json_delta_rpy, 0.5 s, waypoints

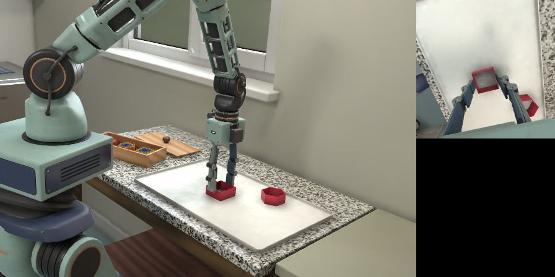R 389 -250 46, 0 0 -100, 95 -32 0, 59. Base. Camera -702 -750 557, 85 43 -31, 47 -88 6

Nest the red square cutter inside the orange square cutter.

{"arm": {"position": {"x": 3.4, "y": 13.6, "z": 47.6}, "rotation": {"roll": -0.1, "pitch": -0.1, "yaw": 1.7}, "grip": 0.39}, "base": {"forward": -0.1, "left": 0.0, "turn_left": 0.0}}
